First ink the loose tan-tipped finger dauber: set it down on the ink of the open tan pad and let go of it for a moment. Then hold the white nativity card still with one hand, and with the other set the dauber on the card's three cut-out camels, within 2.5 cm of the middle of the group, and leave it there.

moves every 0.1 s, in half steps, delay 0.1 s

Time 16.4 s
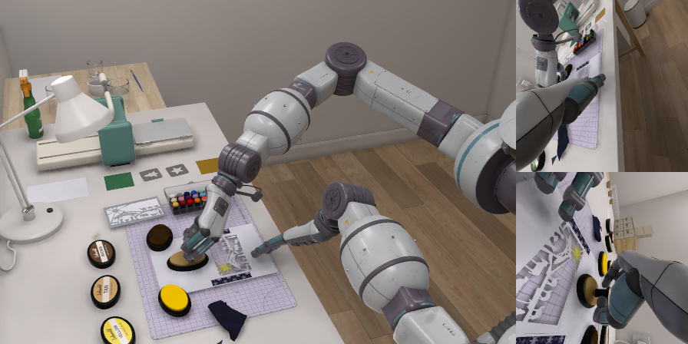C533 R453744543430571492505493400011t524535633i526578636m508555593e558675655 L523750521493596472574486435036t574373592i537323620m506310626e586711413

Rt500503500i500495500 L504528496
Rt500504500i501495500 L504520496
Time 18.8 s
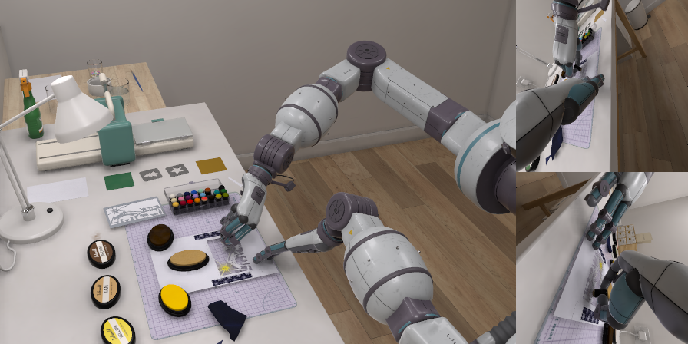C533 R475748560430570491505493400004t524539633i527571636m509555579e576682677 L523754520491596474575489434034t572372592i538323620m507311626e588715411

Lm501502503
Li501502502
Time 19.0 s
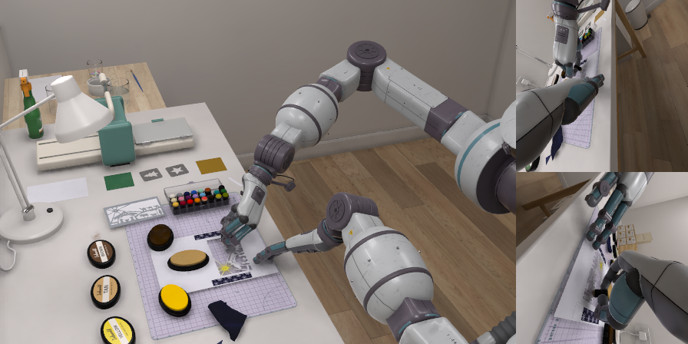C533 R475748560430571491505493400004t524539633i527571636m509555579e576682677 L523754520491596474575489434034t572372592i538323620m507312627e588715411

Li501501501m500502502
Lm500502502
R498502500
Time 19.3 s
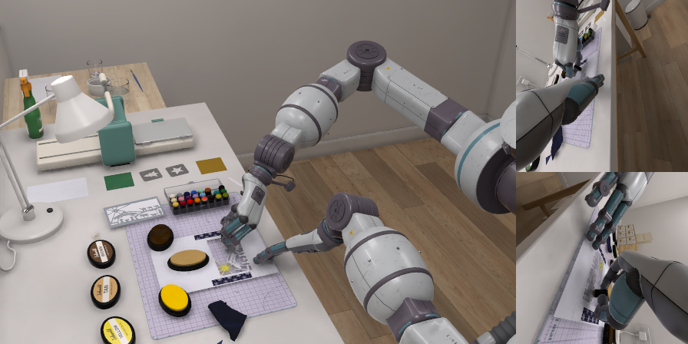C533 R475748560430571491505493400004t524539633i527571636m509555579e576682677 L523754520491596474575489434034t572372592i538323620m507312627e588715411

R496502500
hold
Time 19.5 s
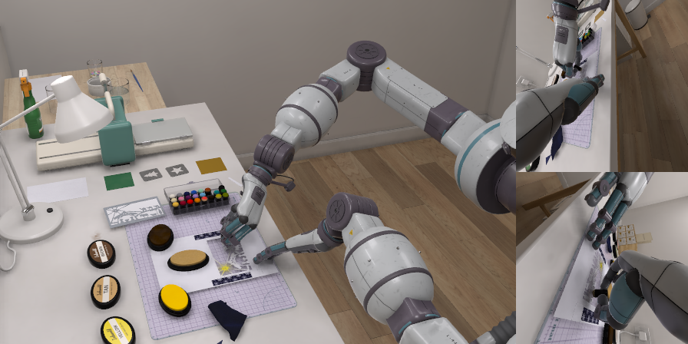C533 R474748560430571491505493400004t524539633i527571636m509555579e576682676 L524754520491596474575489434035t572372592i538323620m506311626e588715411

hold
Li501501501m500501502
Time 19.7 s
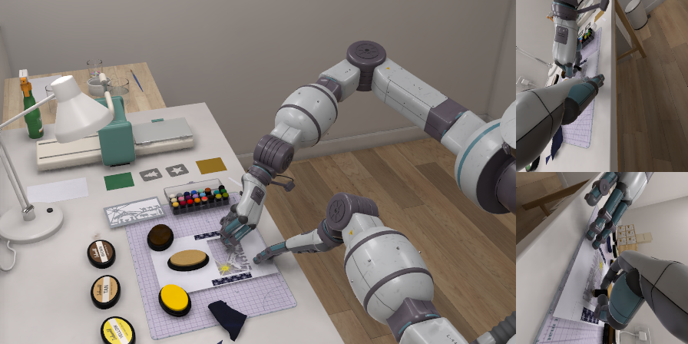C533 R474748560430571491505493400004t524539633i527571636m509555579e576682676 L524754520491596474575489434035t572372592i538323620m506311626e588715411

hold
Rt500503499i500497499
Rt500501500i500499500 Lm500501501
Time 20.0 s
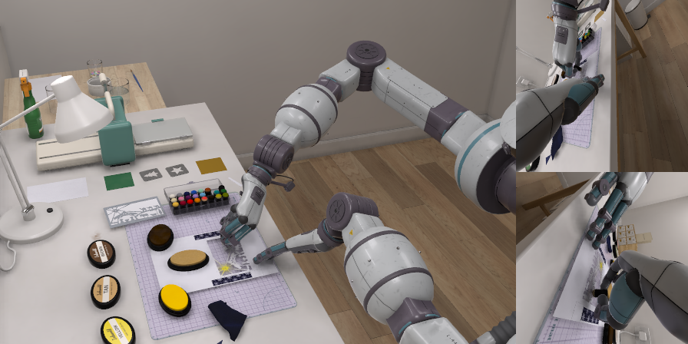C533 R474748560430571491505493400004t524539633i527571636m509555579e576682676 L524754520491596474575489434035t572372592i538323619m506311626e588715411

Rt500499500i500501500 Lm500501500
Li501502501m501500500
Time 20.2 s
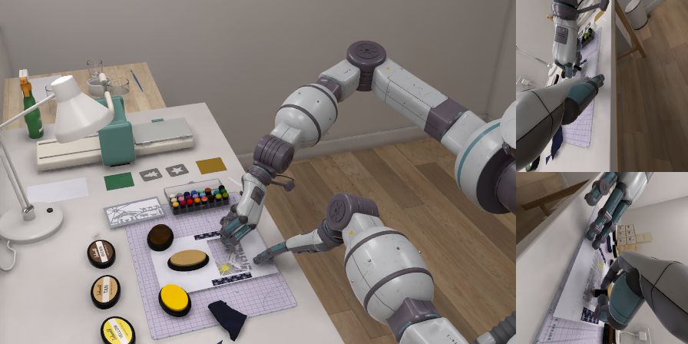C533 R474748560430571491505493400004t524538633i527572636m509555579e576682676 L524754520491596474575489434035t572372592i538323619m506311627e588715411

Rt500499500i500501500 Lm500501501
Rt500499500i500501500
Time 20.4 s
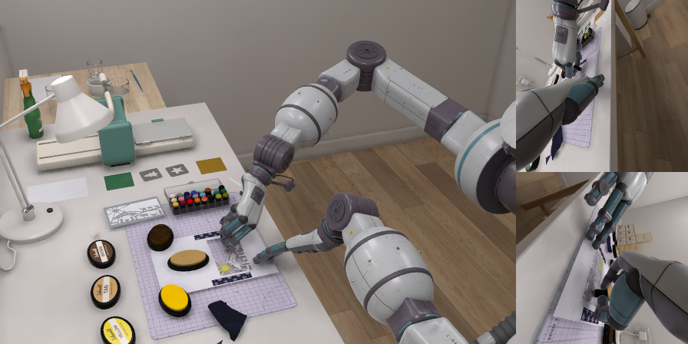C533 R474748560430571491505493400006t524538634i527573636m509555579e576682676 L524754520491596474575489434035t572372592i538323619m506311626e588715411

Rt501494500i500505499m500500501 Li501503503
Rt501491501i499512498m500499507
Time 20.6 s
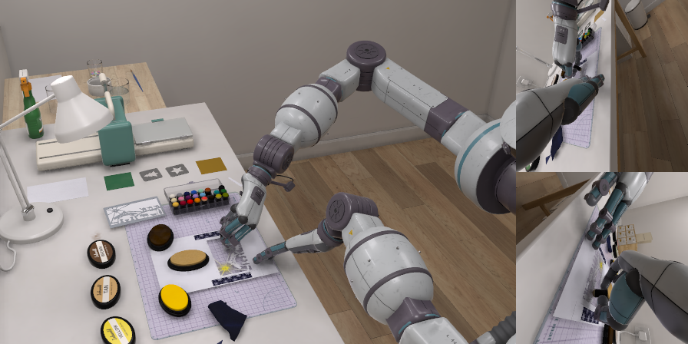C533 R474748560430571491505493400007t524537634i527573636m509555579e576682676 L524754520491596474575489434035t572372592i538323619m506310626e588715411

Rt500490501i498513499m500500507
Rt500493500i498511500m500500507
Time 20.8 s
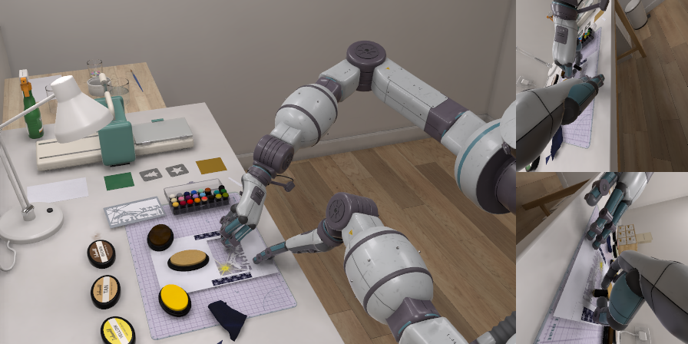C533 R474748560430571491505493400013t524532634i527578635m509555580e576682676 L524754520491596474575489434035t572372592i538323619m506310626e588715411

Rt500497499m500500507
Rt500501499m500500507 Li501503504
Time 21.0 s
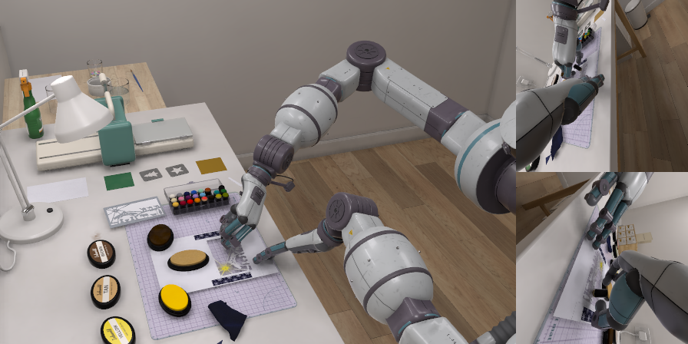C533 R474748560430571491505493400023t524527634i526586635m509555586e576682676 L524754520491596474575489434035t572372592i538323619m506310626e588715411

R504496500m500500505 Lm501501501
R508486501
